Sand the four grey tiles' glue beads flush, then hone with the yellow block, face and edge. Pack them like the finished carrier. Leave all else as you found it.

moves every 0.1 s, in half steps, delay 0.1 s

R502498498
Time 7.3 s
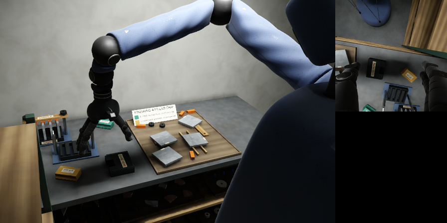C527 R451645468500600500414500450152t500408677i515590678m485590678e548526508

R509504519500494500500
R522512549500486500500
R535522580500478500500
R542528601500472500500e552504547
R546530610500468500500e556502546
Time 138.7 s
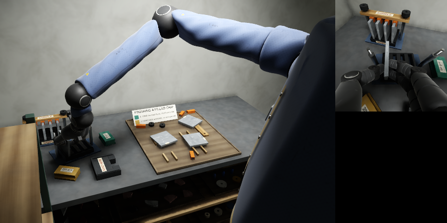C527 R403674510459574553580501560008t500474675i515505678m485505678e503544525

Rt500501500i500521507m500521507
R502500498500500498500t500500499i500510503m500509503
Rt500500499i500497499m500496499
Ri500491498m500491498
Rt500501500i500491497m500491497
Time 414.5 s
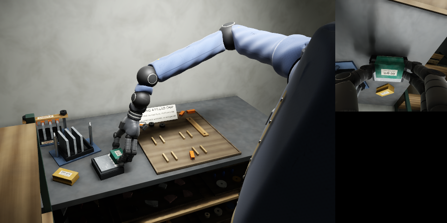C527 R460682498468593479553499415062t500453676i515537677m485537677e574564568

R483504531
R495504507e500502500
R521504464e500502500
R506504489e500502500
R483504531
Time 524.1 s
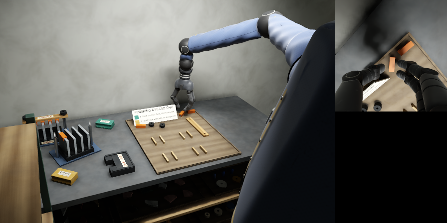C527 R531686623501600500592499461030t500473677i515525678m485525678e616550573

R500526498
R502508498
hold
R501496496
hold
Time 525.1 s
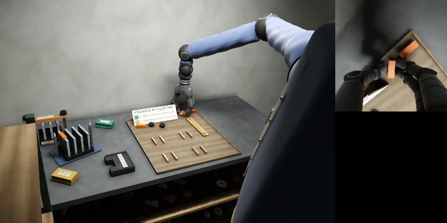C527 R531690623500600500592500461020t500478677i515521678m485520678e615552573

Rt500505500i500496500
Ri500496500
Rt500501499i500499500m500498499
Rt500504498i500498499m500496498
Rt500505498i500497499m500495498
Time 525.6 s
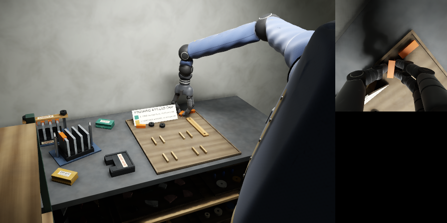C527 R531690623500600500592500461014t500481676i515519678m485517678e615552573

Rm500496499
Ri500496499
hold
Rt500505499
R502492498
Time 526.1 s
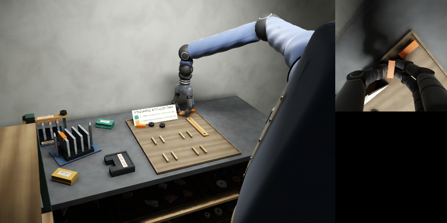C527 R531690623500600500592500461013t500482676i515518678m485517678e615552573

R502474498
R501454496
R501440496500498500500
R499434496500494500500
R490414489500484500500e500466498
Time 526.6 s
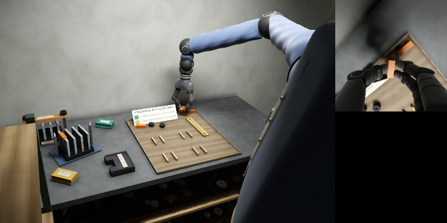C527 R531676622500600500594500465013t500482677i515518678m485517678e620548573

R474402476500476500500
R440420451500472500500
R412452429500470498500
R396476417500472498500
R391486414500474498500e413486499
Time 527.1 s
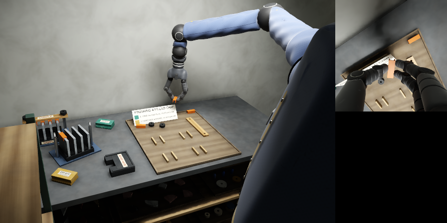C527 R511662606500600500599500490013t500482677i515518678m485517678e611540572

R394490415500476500500e406484496
R396486415498476500500
R398486417498476500500
R396488415500474502500
R396488415500474502500e404492483
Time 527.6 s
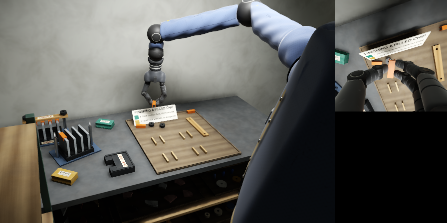C527 R485659586500600500599500511013t500482677i515518678m485517678e587536570

R396488415500476500500e399490477
R394486415500476500500e394492472
R396488415500476500500e396494468
R396488417500476502500
R396488417500476502500
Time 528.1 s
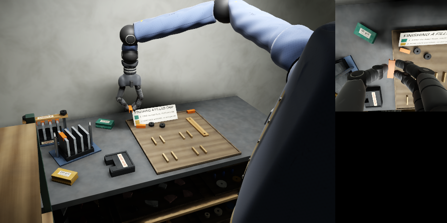C527 R456657564500600500594500534013t500482677i515518678m485517678e559533562

R396486417500474500500
R396488415500474500500
R396488415500476502500e396500441
R398488417500476502500e397500435
R400488418500476502500e398506431
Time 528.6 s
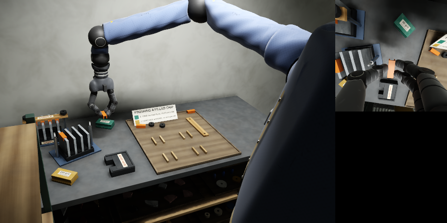C527 R424655540500600500582500557013t500482677i515518678m485517678e530532547

R410496427500478502500e409512433
R442512450500486502500
R474528476500494502500
R495526493
R499512496
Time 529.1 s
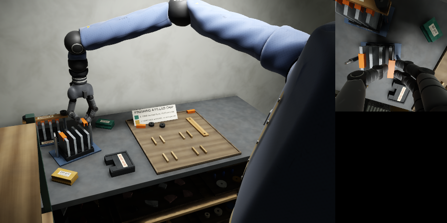C527 R413660531500600500577500564013t500482677i515518678m485517678e517535536

R499500496
hold
hold
hold
hold
